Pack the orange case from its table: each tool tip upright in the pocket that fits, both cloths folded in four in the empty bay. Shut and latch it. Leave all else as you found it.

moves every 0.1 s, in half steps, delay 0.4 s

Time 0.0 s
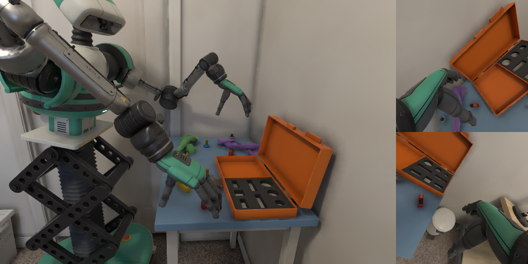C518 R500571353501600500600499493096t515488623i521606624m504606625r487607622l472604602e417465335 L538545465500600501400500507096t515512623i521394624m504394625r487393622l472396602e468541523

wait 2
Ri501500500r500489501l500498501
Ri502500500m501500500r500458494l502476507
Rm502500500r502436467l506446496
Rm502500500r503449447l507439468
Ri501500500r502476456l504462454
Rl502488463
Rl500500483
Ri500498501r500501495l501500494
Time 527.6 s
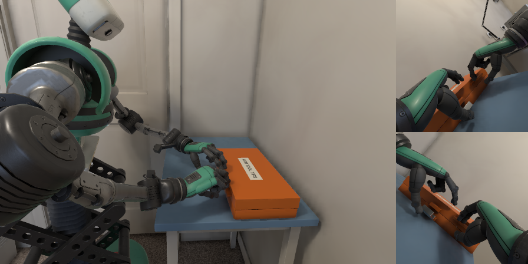C518 R521586391566567535559425531025t515527624i524566625m506568626r490541566l478539560e456522301 L517585413554571455446570546079t515501624i524406626m507406626r490460566l479461560e421570508

L508502501
L508500501
L508498499
L508496499
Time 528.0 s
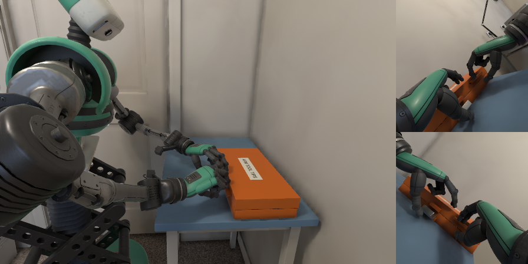C518 R521586391566567535559425531025t515527624i524566625m506568626r490541566l478539560e456522301 L518587413554571455446570546079t515501624i524406626m507406626r490460566l479461560e421570507

L506496501
Rm500495498 L504494500
L504492500
L504490500
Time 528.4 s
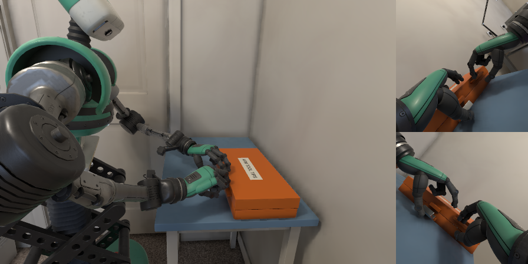C518 R521586391566567535559425531025t515527624i524566625m506567626r490541566l478539560e456522301 L520587413554571455446570546079t515501624i524406626m507406626r490460566l479461560e423570507

L504490500
L504492500500502500500t499499500
L504492500
L504492500
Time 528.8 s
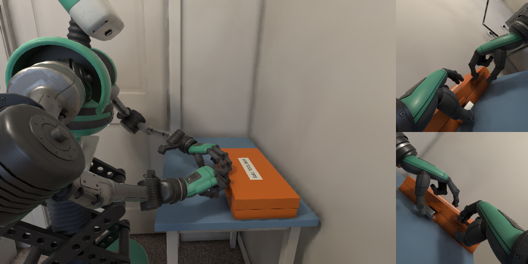C518 R521586391566567535559425531025t515527624i524566625m507567625r490541566l478539560e456522301 L521586413554571455445570546080t516501624i524406626m507406626r490460566l479461560e424569507

L504492500
L504492500t499498501
L504492500
L504494500t498498500
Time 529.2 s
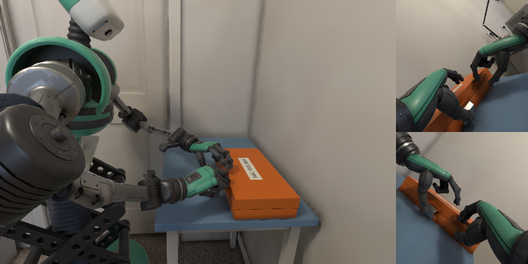C518 R521586391566567535559425531025t515527624i524566625m507567625r490541566l478539560e456522301 L522584413554571455446570546080t516501624i524406626m507406626r490460566l479461560e426568508

L502494500
hold
Rm499495499
hold
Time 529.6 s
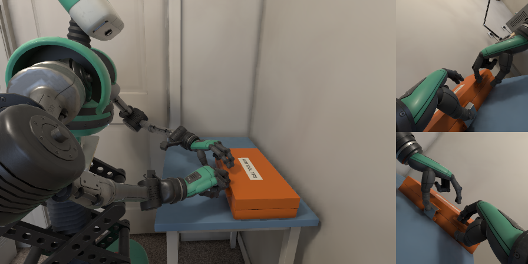C518 R521586391566567535559425531025t515527624i524566625m507567625r490541566l478539560e456522301 L522582413554571455446570546079t515501625i524406626m507406626r490460566l479461560e427567508

hold
L502500500t500500499
Rm500496499 L504500500t500500499
L504498500t500501500
L504498500t500500501
L506498501
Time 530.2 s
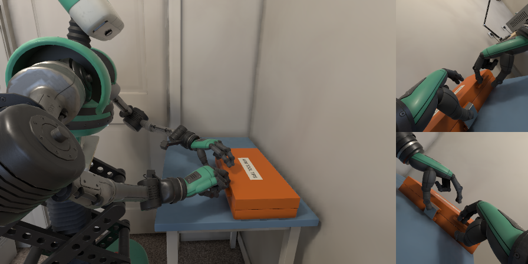C518 R521586392566567535559425531025t515527624i524566625m506567625r490541566l478539560e456522301 L522582413554571455446570546078t514500624i524406626m507406626r490460566l479461560e427567509

L506498501
L506498501
hold
L504500498
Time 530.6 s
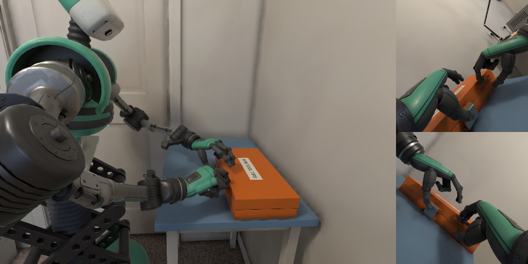C518 R521586391566567535559425531025t515527624i524566625m506567625r490541566l478539560e456522301 L523581414554571455446570546080t515501624i524406626m507406626r490460566l479461560e428566509

L504498498t499499500
L504498500
hold
hold
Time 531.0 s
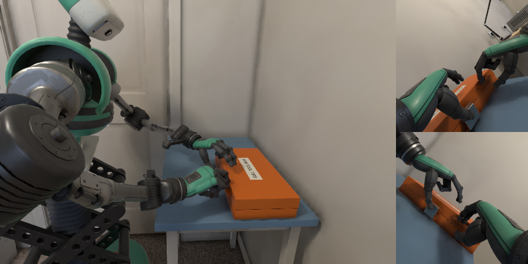C518 R521586391566567535559425531025t515527624i524566625m506567625r490541566l478539560e456522301 L524581414554571455446570546080t515501625i524406626m507406626r490460566l479461560e429566509

Lt500501500
Rm500496498
hold
hold
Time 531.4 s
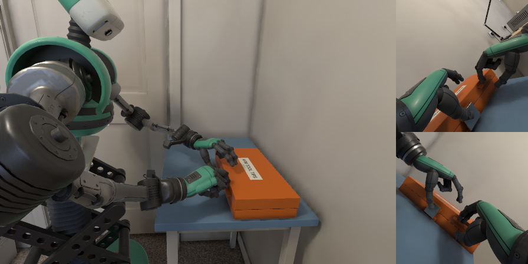C518 R521586391566567535559425531025t515527624i524566625m506567625r490541566l478539560e456522301 L525581414554571455446570546080t515501625i524406626m507406626r490460566l479461560e429566509

hold
L502500500
hold
L502500498
hold
Rm500496499 L502498500
L502498500
L502500500t500499500
hold
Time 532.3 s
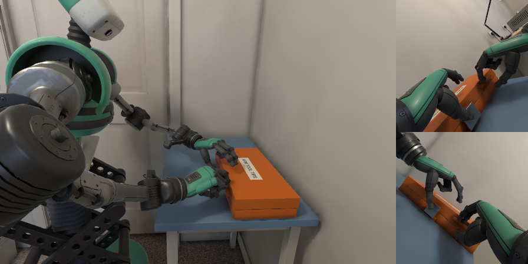C518 R521586391566567535559425531025t515527624i524566625m506567625r490541566l478539560e456522301 L525581414554571455446570546080t515501625i524406626m507406626r490460566l479461560e430565508

hold
Rm500495500
hold
hold
Rm500496499 L502500500
Lt500498500
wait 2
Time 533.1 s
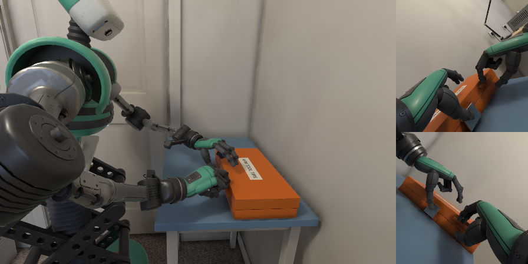C518 R521586391566566535559425531024t515527624i524566625m506566626r490541566l478539560e456522301 L526581414554571455446570546080t515501624i524406626m507406626r490460566l479461560e430565508

R500502500t500495500i500506501m500502499 L500500500
Ri500506500m500504498 L498500500
R502498502t500495500i500505500m500504498 L494498499
R504494502m500504500 L490498499t499499500
R502492502 L488498499
R502492502m500503502 L486498498t500501500
R503494504m500503502 L488500501
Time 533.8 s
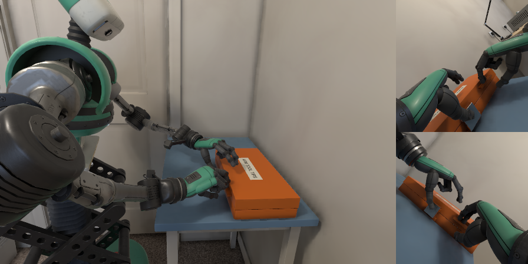C518 R521586391566567535559426531031t515524624i524571626m507568625r490541566l478539560e456522301 L525581414554571455446570546079t516501624i524406626m507406626r490460566l479461560e430565508

R504494502 L488500501
R506494503m500504501 L485496504500498500500
R508496503m500505501 L485492510500494500500e483504508
R512496501 L482486518500492502500e478502512
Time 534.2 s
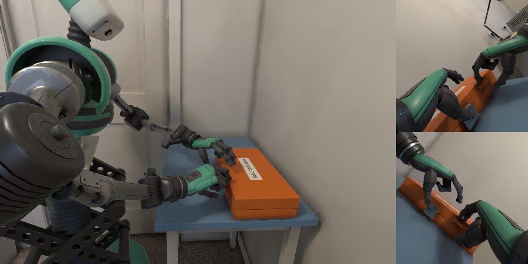C518 R521585392566567535559426531035t515521624i524572625m507571624r490541566l478539560e456522301 L523581413554571455446570546078t515500624i524406626m507406626r490460566l479461560e428566509

R514498502m500507502 L479484524502492502500e474504513
R518498500m500509503 L479484526502492502500
R516500502m500502501 L479486526502490502500
R514498502m500498499 L479482526502490502500
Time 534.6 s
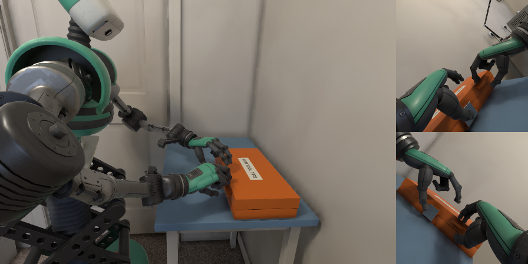C518 R522584392565567535559426531034t515521624i524572625m506569624r490541566l478539560e457521301 L520580414555571456445570545079t515501624i524406626m507406626r490460566l479461560e425567510

R512500501m500497499 L477482523502490502500
R512500499 L477484523502490502500
R512498501m500499500 L481484522502492502500
R510498501 L486488516502494502500
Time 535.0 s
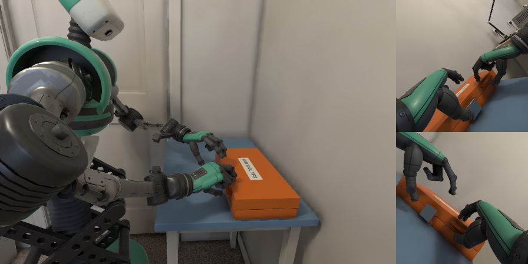C518 R525583393566567535559426531038t515521624i524572625m506576626r490541566l478539560e457522301 L516577420556572460441569542079t515501624i524406626m507406626r490460566l479461560e419568512

R508498501 L491492511502496502500
L495496505
L500498502500498500500
L500500500
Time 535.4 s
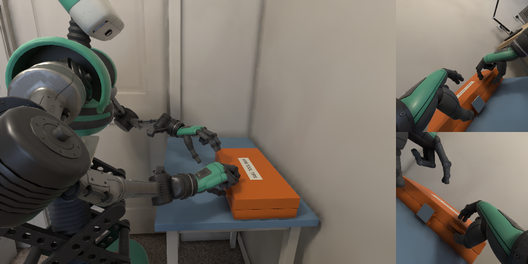C518 R528583393566567535559426531037t515521624i524572625m506573625r490541566l478539560e458523301 L511573425558574465437567538079t515501624i524406626m507406626r490460566l479461560e413569514

R500500500
hold
hold
R500498500
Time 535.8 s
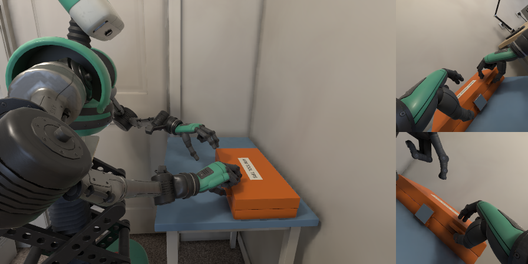C518 R529583393566567535559426531036t515521624i524572625m506573625r490541566l478539560e458523302 L510572427558574467436567537079t515501624i524406626m507406626r490460566l479461560e412569515

R500496500
R500494500
R500494500
R500494500
R500494500t500502500
R498494500
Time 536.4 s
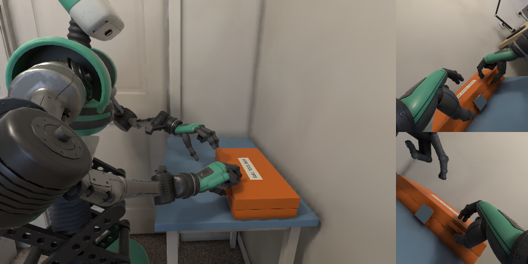C518 R529583393566567535559426531037t515521624i524572625m506573625r490541566l478539560e458523302 L510572427558574467435567537079t515501624i524406626m507406626r490460566l479461560e412569515

R498492500t500503499
Rt499505499
R500494500
R500494500t499507499
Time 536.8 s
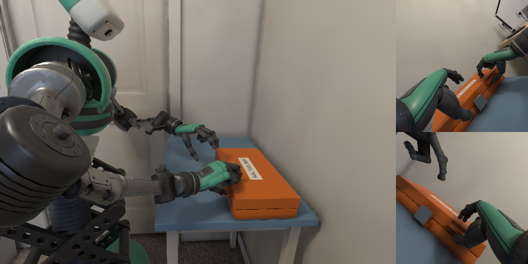C518 R529582393566567535559426531038t515519625i524572625m506573625r490541566l478539560e458522301 L510572427558574467435567537079t515501624i524406626m507406626r490460566l479461560e412569515

Rt499508499
hold
Rt499510499
hold
Rt499507499i500504500m500504500 Lt500503500i500496500m500496500
Rt499500499i500510500m500510500 L498498502t500508500i500493500m500491500
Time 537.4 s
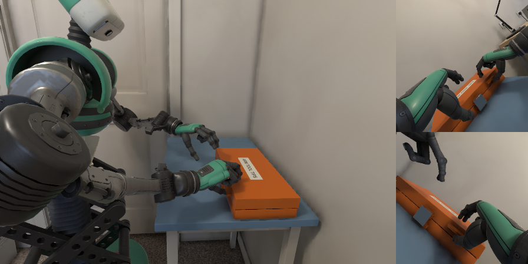C518 R529581393566567535559426531040t515517625i524572625m506573625r490541566l478539560e458522301 L510572427558574467435567537079t515501624i524406626m507406626r490460566l479461560e412569515

R498500500t499492499i500515500m500514500 L498496504t500511499i500489499m500488500
R498504500t499485500i500517500m500517500 L496492503500496498500
R496508500t500478499i500517500m500517500 L495490505
R494508499t501478499i500517500m500518500 L495488505498496498500
R492506499t501485498i500513499m500514500 L495488505498494500500
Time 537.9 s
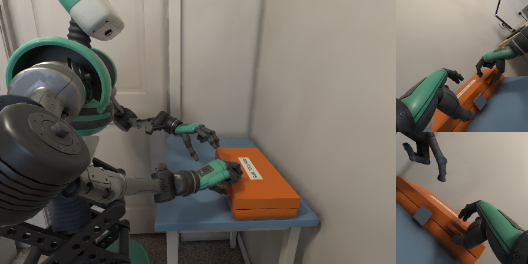C518 R529581393566567535559426531045t515516625i524576625m506577625r490541566l478539560e458522301 L510572427558574467436567537087t515504625i524402626m507402626r490460566l479461560e412569515

R486502498 L495490505500494500500
R480500498 L495490505500496498500
R478498499 L493490505498496498500
R478498499 L493490507498494498500
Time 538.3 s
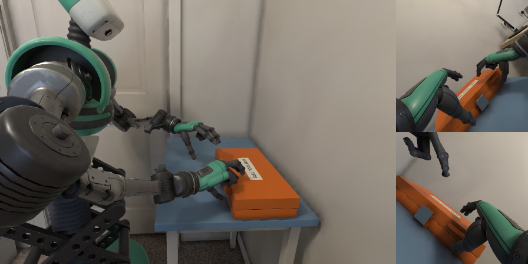C518 R528582393566567535559425531089t515494624i524599625m507598626r490541566l478539560e458523301 L509570428560574468435568535096t515512623i524395624m507394626r490460566l479461560e410569515

R478498497 L495488507500494498500
R478498497 L495490505500496500500
R482494496500500498500 L495490505500496500500
R485490492 L495490505500496498500
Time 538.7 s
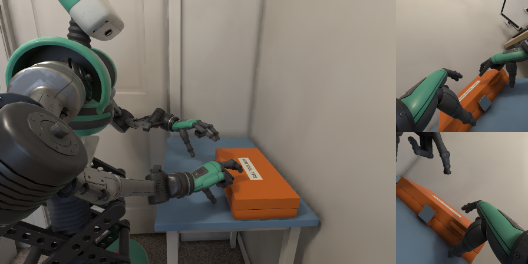C518 R525583393566567535559426531096t515488623i524606624m507606626r490541566l478539560e457521301 L508568429561573469435568533096t515512623i524395624m507394626r490460566l479461560e409570514

R489484489503500494500 L495488505500494498500
R494478485505500493500 L495488505498494498500
R494476483505500493500 L495490505
R494476481505500493500 L495490505500496500500
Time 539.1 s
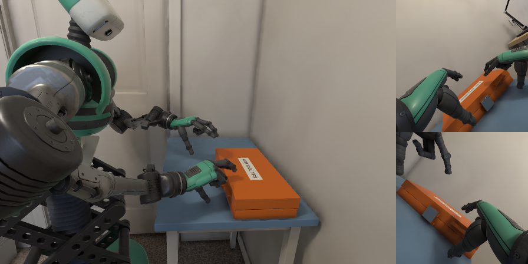C518 R520582392566566535559425531096t515488623i524606624m507606626r490541566l478539560e456520300 L507566430563573472434569530096t515512623i524395624m507394626r490460566l479461560e407571513

R496478481503500492500 L495490505500494500500e498500500
R496478483503500492500 L495490505500494498500
R496476483505500493500 L495490505500496498500
R496476481505500493500 L493488505498496498500
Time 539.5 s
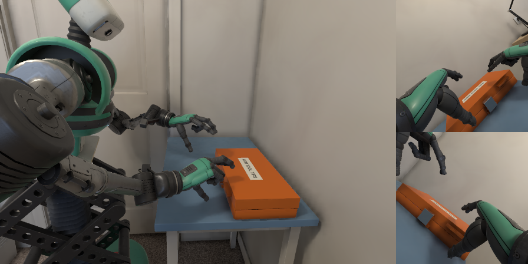C518 R519578389569562537555422529096t515488623i524606624m507606626r490541566l478539560e455515299 L506563432565571473434570527096t515512623i524395624m507394626r490460566l479461560e405572512

R496476483505500493500 L495488507498496498500
R496476483505500493500 L495490505500494500500
R496476483503500492500 L495490505500494500500
R496478483503500492500 L495490505500496498500
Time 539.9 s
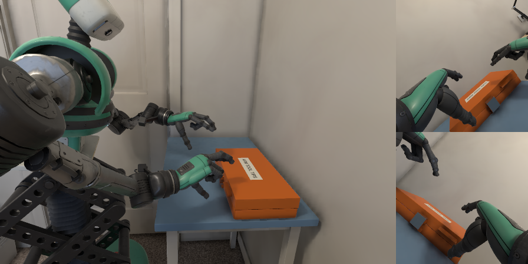C518 R518572385572557538551418527096t515488623i524606624m507606626r490541566l478539560e453509299 L505561433566571476434571525096t515512623i524395624m507394626r490460566l479461560e405572512

R496482485503500492500 L495492505500496498500
R497486492503500494500 L498496504
R498492496
L500498500
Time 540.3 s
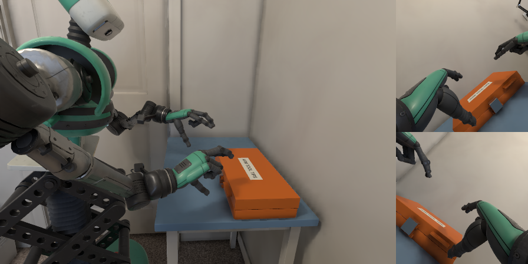C518 R517567382575552540546415525096t515488623i524606624m507606626r490541566l478539560e452504299 L504559434568570478433571522096t515512623i524395624m507394626r490460566l479461560e403573511

hold
R500500500
hold
hold
